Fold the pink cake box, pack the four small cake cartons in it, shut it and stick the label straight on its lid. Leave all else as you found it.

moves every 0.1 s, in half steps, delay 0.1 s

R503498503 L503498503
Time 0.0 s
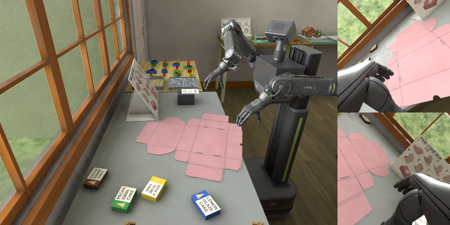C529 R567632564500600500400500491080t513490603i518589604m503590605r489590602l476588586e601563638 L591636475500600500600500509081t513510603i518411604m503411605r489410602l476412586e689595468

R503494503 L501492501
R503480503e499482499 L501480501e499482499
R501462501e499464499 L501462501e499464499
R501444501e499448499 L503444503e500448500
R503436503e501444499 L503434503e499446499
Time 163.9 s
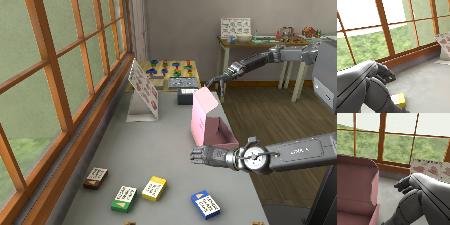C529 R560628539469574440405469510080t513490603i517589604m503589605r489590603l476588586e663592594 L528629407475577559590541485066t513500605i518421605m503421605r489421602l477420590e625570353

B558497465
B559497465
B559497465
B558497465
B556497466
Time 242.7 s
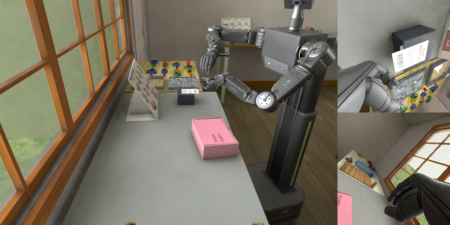C529 R553598536476582448466443425009t513529604i517550605m503550605r490551603l477552592e578572650 L557640610452488587506401489026t513480604i518442605m504441605r490441602l477439592e626632513

hold
hold
hold
hold
hold
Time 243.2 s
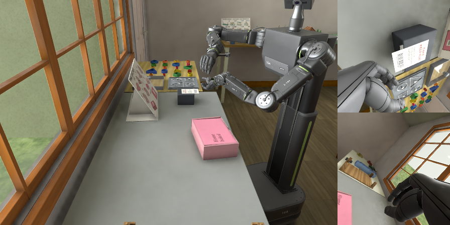C529 R552598537476582448466442426009t513529604i517550605m503550605r490551603l477552592e579572651 L557640611453488587506401490026t513480604i518442605m504441605r490441602l477439592e626632514

hold
hold
L506532503e503502500
L506566503e504504499
L507592504500498500500e506506503
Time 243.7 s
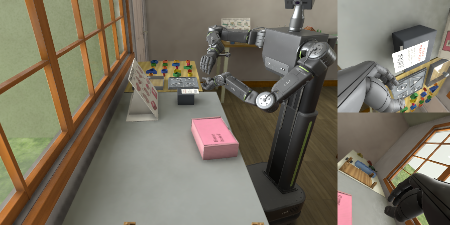C529 R552598537476582448466443426009t513529604i517550605m503550605r490551603l477552592e579572651 L557641611453488587506401490026t513480604i518442605m504441605r490441602l477439592e626632514

L507594504e508506509
L506566503
hold
hold
hold
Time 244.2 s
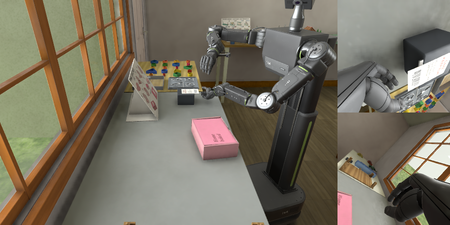C529 R552598537476582448466443426009t513529604i517550605m503550605r490551603l477552592e579571651 L557657612452488587506401489026t513480604i518442605m504441605r490441602l477439592e628633515

hold
L487500498t500496500i500505500m500505500r500505500l500505500e479484501
L472504499e463468502
L462504500i500505500m500505500r500505500l500505500e457462507
L462502497t500497500i500505500m500505500r500505500l500505500
L466500499t500497500i500505500m500505500r500505500l500505500
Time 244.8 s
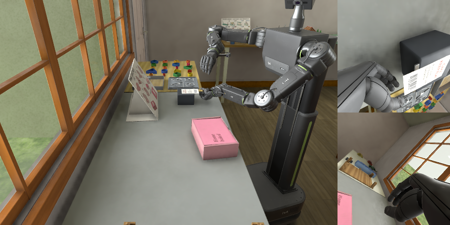C529 R553598537476582448466443426009t513529604i517550605m503550605r490551603l477552592e579572651 L553658612452488587506401489018t513477604i518446605m504446605r490446602l477444592e623630515

L470498498i500505500m500505500r500505500l500505500
Lt500497500i500506500m500505500r500505500l500505500
Lt500497500i500506500m500505500r500505500l500505500
L501498499t500496500i500506500m500505500r500505500l500505500
L501498499t499496501m500505500r500505500l500505500
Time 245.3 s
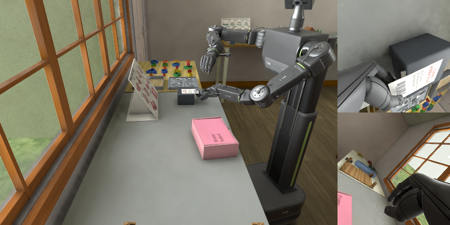C529 R552598537476582448466443426009t513529604i517550605m503550605r490551603l477552592e579572651 L547658612452488587506401490007t513473604i518454606m504453605r489453602l477452592e620626518

Lt499496500l500503500
Lt500495500
Lt500494500
Lt501495498i500505498m500501499r500504500l500504500
Lt501489496i499508497m500504498
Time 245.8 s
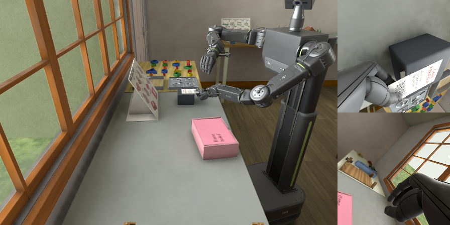C529 R553598537476582448466443426009t513529604i517550605m503550605r490551603l477552592e579572651 L547658612452488587506401490000t512469605i518457606m504458606r489458602l477456592e619626518

Lt502483492i499511495m500506496
Lm500506497
Lt502483493i498511495
hold
hold
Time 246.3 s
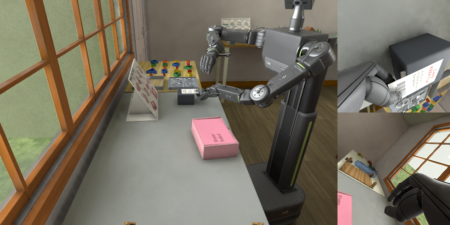C529 R553598537476582448466443426009t513529604i517550605m503550605r490551603l477552592e579572651 L547658612452488587506401490000t513467604i518459605m503458605r489462602l477460592e619626518

hold
L506480500500500486500
L506462500501500475500e475470491
L507438499500500467500e469460485
L511426498500500470500e482476489
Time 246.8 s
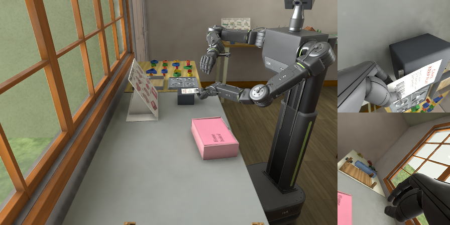C529 R552598537476582448466443426009t513529604i517550605m503550605r490551603l477552592e579572651 L547656612451491587499401489000t512467604i514459605m503459605r489462602l477460592e618624517

L515418486499500473500e506506497
R502504496503498500500 L517422468499500479500e527532499
R492534480516490496500 L519444433500498486500e536542474
R483568464529480492500 L519468403500496492500t501484493i502512495e539540445
R476584454537476490500 L518488390502496496500
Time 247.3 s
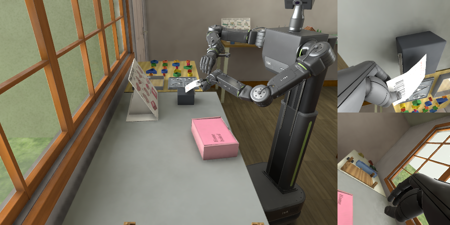C529 R552600536478583449467445424009t513529604i517550605m503550605r490551603l477552592e578570650 L550641608450501587480402490000t512467604i514459605m503459605r489462602l477460592e619625515

R476586454537476490500 L515494393502496496500
R480580458536478491500 L515496404
R474564469530484497500e531348304 L514496416500496497500i500511496
R465550478527488499500e529412338 L515496423
R472552479527488497500e509492390 L515496426500496497500
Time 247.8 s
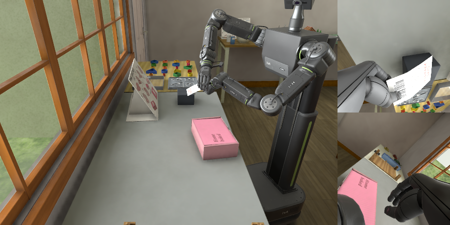C529 R548619527492595469480468407009t513529604i517550605m503550605r490551603l477552592e577543619 L552639586447503585477403489000t512467604i516459605m503459605r489462602l477460592e626630499

R478572468531482493500e493544402 L513498417
R476588457537480493500e489576398 L513498400502496496500
R485588434533484494500e491594396 L515498384502496496500
R499578416521490496500e500596407 L518496376502496496500
R508550430e504572436 L521494376500496497500
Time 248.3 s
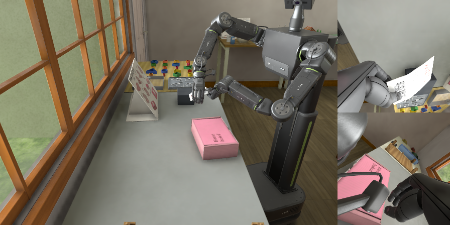C529 R542634519499600491492491401009t513529604i517550605m503550605r490551603l477552592e577550596 L555639566445504583475404488000t512468604i516460605m503459605r489462602l477460592e633630485

R510524461e503542465 L522494378500496497500
Re500516489 L521494379499496496500
R504500502 L520496380499496496500
L518496379500494494500
L517496377
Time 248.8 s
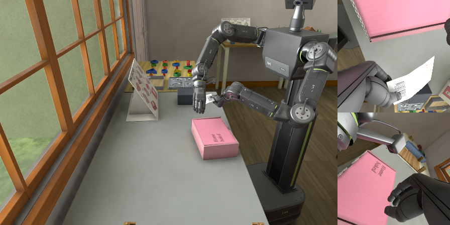C529 R543641510499600495493495400009t513529604i517550605m503550605r490551603l477552592e578558588 L560638539442506582473405487000t512468604i516460605m503459605r489462602l477460592e645626469

L517496377502494496500
L518496379e543462446
L518494379499496496500
L520496380499496496500
L516510403499496496500
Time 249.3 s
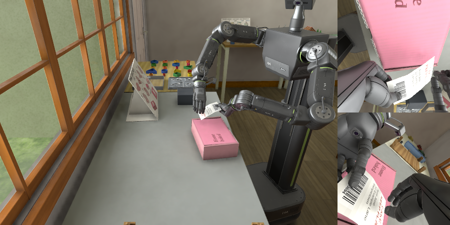C529 R543641510499600495493495400009t513529604i517550605m503550605r490551603l477552592e578558588 L563638512440507579470406485000t512468604i516460605m503459605r489462602l477460592e655620457

L511530432500496497500
L505532465t500483493i500509496
hold
L503506500
L503500503
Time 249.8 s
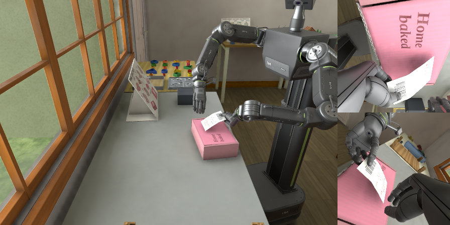C529 R543641510499600495493495400009t513529604i517550605m503550605r490551603l477552592e578558588 L565642497438508578469406485000t511468604i516460605m503459605r489462602l477460592e660617454

hold
hold
hold
R501498504 L501498504
R501498507 L501498507
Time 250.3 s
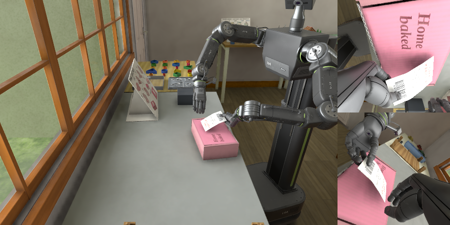C529 R543641510499600495493495400009t513529604i517550605m503550605r490551603l477552592e578558588 L565642497438508578469406485000t511467604i516459605m503459605r489462602l477460592e660617454

R500498508
hold
hold
hold
R509512472e504528475 L496508501489504505500
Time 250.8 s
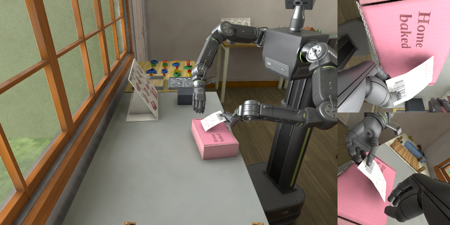C529 R542641511500600495493494400009t513529604i517550605m503550605r490551603l477552592e578558588 L565642498438508578469406485000t511467604i516459605m503459605r489462602l477460592e660617454

R518524440e511552454 L492516500476506512500
R523532416e519572433 L489522497467508517500
R521532414e526578437 L487522495467506517500
R516522441 L492514497476504512500
R509510472
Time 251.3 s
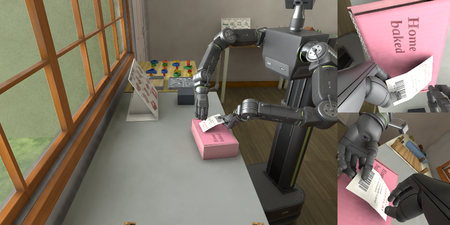C529 R545646499500600495493495400009t513529604i517550605m503550605r490551603l477552592e580568579 L563646497440516579476403501000t511467604i516459605m503459605r489462602l477460592e659617454

hold
R503498503
hold
R503500503
R501510501 L501500501500502500500
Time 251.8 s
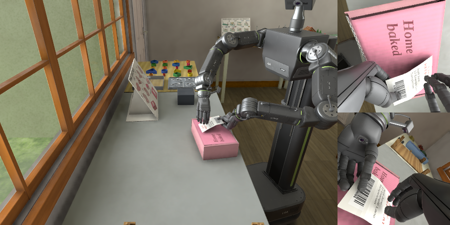C529 R546647495500600495493495400009t513529604i517550605m503550605r490551603l477552592e582571577 L562647497440519578479403507000t511467604i516459605m503459605r489462602l477460592e659617454

R503520503 L501502501500502503500
R503528503
R501532504e503540497
R501532504e503542497 L503500503
R501530504500502500500e503542500
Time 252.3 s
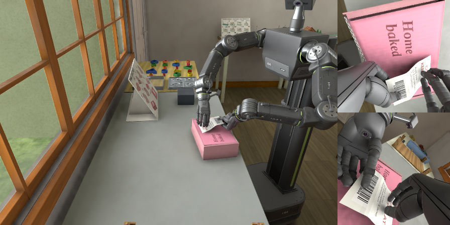C529 R546652494500600495493495400009t513529604i517550605m503550605r490551603l477552592e582576576 L562647497441518579480402507000t511467604i516459605m503459605r489462602l477460592e659617454

R504522504
L501498501500502500500t500485494i500512495
Rt499499500 L500498503
R503510503m500499500 Lt499485494i501514494
Rt499499501
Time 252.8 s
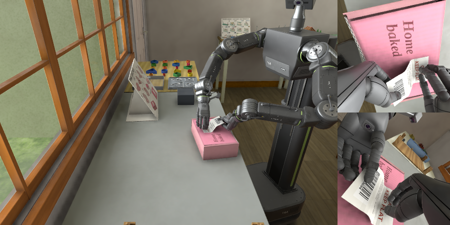C529 R546655495499600494492494400008t513529604i517550605m503550605r490551603l477552592e582579576 L563647497441518579480402507000t511467604i514458605m503459605r489462602l477460592e659617454

Rt499499500m500500501r500498500l500498500
Rt500504499i500498500m500499500r500495500l500495500 Lt499488496i500510496m501503498
Rt500506498i500497499 Lt499496499i499503499m500501500
Lt499500500i499500500m500499500r500499500l500499500
Lt500501500i499499500r500498500l500498500
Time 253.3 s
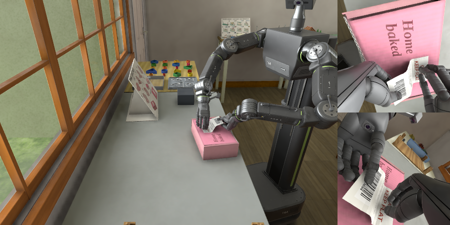C529 R546655495500600495492495400008t513529604i517550605m503549605r490547603l477548592e582580576 L563647497441518579480402507000t512467604i517458605m503459605r489462602l477460592e658617454

Lt500502500i500496501m500498500r500497500l500497500
Lt500502499i499497500m500497500r500497500l500497500
Lt499505499i499491500m500492500r500493500l499493500
Lt500511500i499485499m500490500r500486500l499484500
Lt500514501i501479497m500487500r500482501l500482500
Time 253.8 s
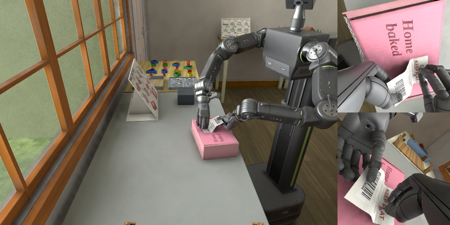C529 R546655495499600495492495400005t513531603i517547604m503549604r490546602l477547592e582580576 L563647497441518579480402507003t512471604i516456606m503455605r489458602l477456592e658617454

Lt501509500i501480496m500490500r500488500l501486500
Li502491500m501489500r500492500
Li501500502m501492500r500496499
Li501505502m501494500l500499500
Li500504501
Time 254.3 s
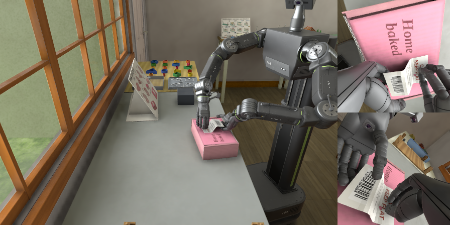C529 R546655495499600495492495400004t513532603i517547604m503549605r490546602l477547592e582580576 L563647497441518579480402507033t513482604i517435604m503439605r489440602l477438592e658617454

L503500500
Rt500503499 L520500503
R503506500 L541498506
R506498500 L566494504m499499500
R513488502 L584486496
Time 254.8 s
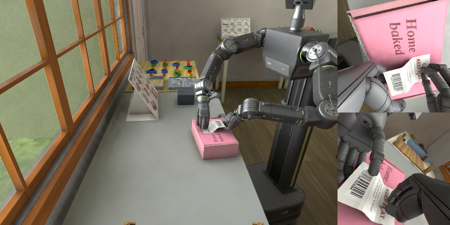C529 R546655495500600495492495400004t513532603i517547604m503549605r490546602l477547592e582580576 L565647497441518579480402507033t513483604i517438605m504437605r489438602l477437592e661617453

R544478506e485456522 L590476468m499502500
R572472512t499495502i500503501m500501500r500505500l500505500e483436529 L588466439m500503500
R567486514e488456519 L577458412
R539506510e494496511 L564456393
R513522505 L553456382
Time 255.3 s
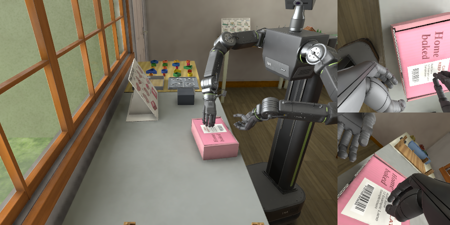C529 R555652496499600495492495400006t513530604i517549605m503549605r490549602l477551592e580570580 L583642488441518579480402507032t513483604i517439605m503438605r489438602l477437592e679606445

R501528501 L546458386
R501520501 L531468422500500500500
R503508503 L517482462
R503500503
R506492503e497498503
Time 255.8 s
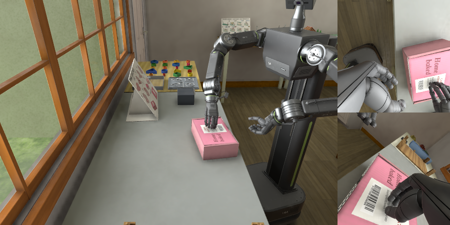C529 R556655496499600495492495400008t512529604i517550605m503550605r490551603l477552592e579573581 L592635468441518579480402507032t513483604i517439605m503439605r489438602l477437592e688591441

R537488507e497474506
R568486511t501499500e503450500
R566494512t501500500e506458495
R541506508e503490500
R514516506
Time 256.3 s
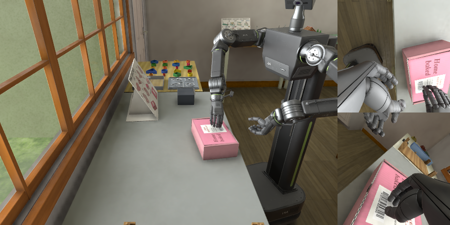C529 R564653497499600495492495400009t512528604i517550605m503550605r490551603l477552592e580566581 L591635468441518579480402507032t513483604i517439605m503439605r489438602l477437592e688591441

R501518504
R500512503
R501508501t499500500
R501496501
R501480501e495494513
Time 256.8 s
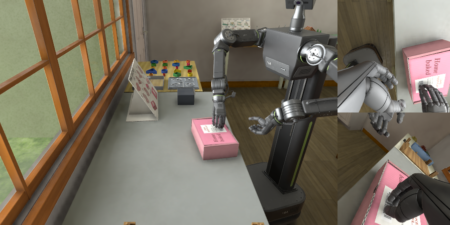C529 R566655498499600495492495400008t514529604i517550605m503550605r490551603l477552592e579568581 L592635468441518579480402507032t513483604i517439605m503439605r489438602l477437592e688591441

R500444511t499499501e489470529
R499412528
R502404558
R506420585e498406565 L504496504
R506442606e502412572
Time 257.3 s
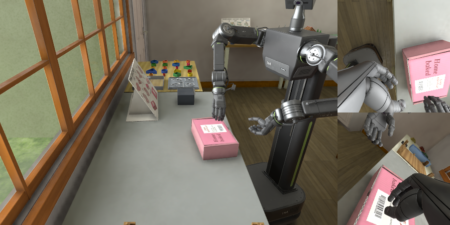C529 R565644501499600495492495400009t512528605i517550605m503550605r490551603l477552592e578558587 L591635468441518579480402507032t513483604i517439605m503439605r489438602l477437592e688591441

R505458619e502426581
R503466623e501440592
R505472619
R504480584
R504490545
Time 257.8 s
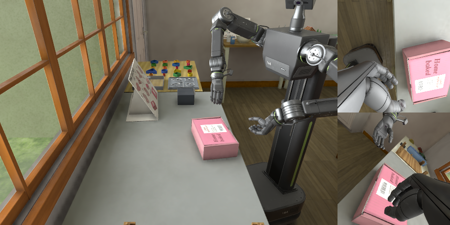C529 R566634525499600494492494400009t512528605i517550605m503550605r490551603l477552592e579542605 L591635468441518579480402507032t513483604i517439605m503439605r489438602l477437592e688591441

hold
hold
hold
Rt500498499i500502500m500503500r500502500l500502500 Lt500504500i500497500m500496500r500496500l500496500
Rt500492499i500508500m500508500r500508500l500507500 Lt500509500i500491500m500491500r500491500l500490500
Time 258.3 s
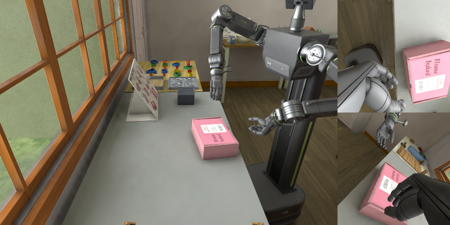C529 R566633530499600495493495400009t512528605i517550605m503550605r490551603l477552592e579540610 L591635468441518579480402507032t513483604i517439605m503439605r489438602l477437592e688591441

Rt500487499i500513500m500513500r500513500l500509500 Lt500514500i500486500m500486500r500487500l500486499
Rt500483500i500517500m500516500r500517500l500514500 Lt500517500i500483500m500483500r500485500l500485497
Rt500482500i500518500m500518500r500513500l499518499 Lt500518500i500483500m500482500r500485500l500487495
Rt500481500i500518500m500517500r500516500l500519497 Lt500515499m500485500r500487500
Rt500481500i500515501m500518501r500517500l500517495 Li500493499l500494497
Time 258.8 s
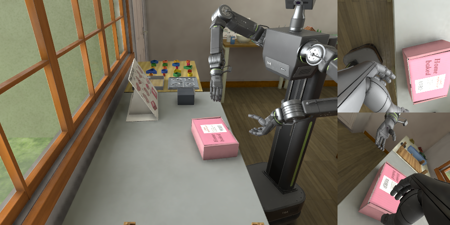C529 R566633530500600495492495400044t512511604i517568605m503568605r490568603l477568592e579540610 L592635468441518579480402507070t513502604i517419606m503419605r489420602l477419589e688591441

Rt501485499i500513499m500516500r500516499l500513495 Li500496499r500494500l500496498
Rt501490499r500510499
Rt500496499i500505499r500507499
Rr500504500
hold
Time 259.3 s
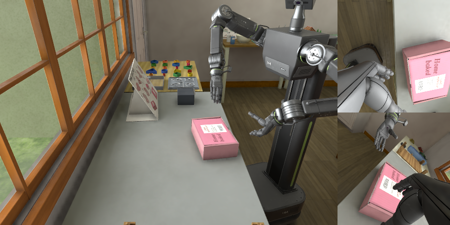C529 R566633530500600495493495400080t513490603i517585606m503589605r489588602l477587586e579540610 L591635468441518579480402507081t513510603i518411604m503410605r489410602l477412586e688591441

hold
hold
hold
hold
hold
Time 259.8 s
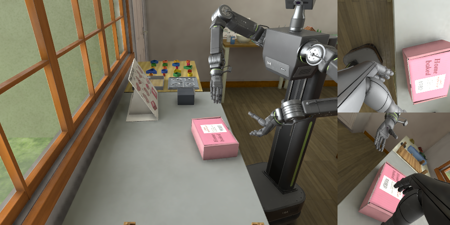C529 R566633530500600495493495400080t513490603i518589604m503589605r489590602l477587586e579540610 L591635468441518579480402507081t513511603i518411604m503410605r489410602l477412586e688591441

hold
hold
hold
hold
hold
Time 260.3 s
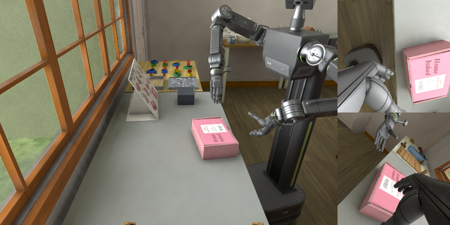C529 R566633530500600495493495400080t513490603i518589604m503589605r489590602l477587586e579540610 L591635468441518579480402507081t513511603i518411604m503410605r489410602l477412586e688591441

done
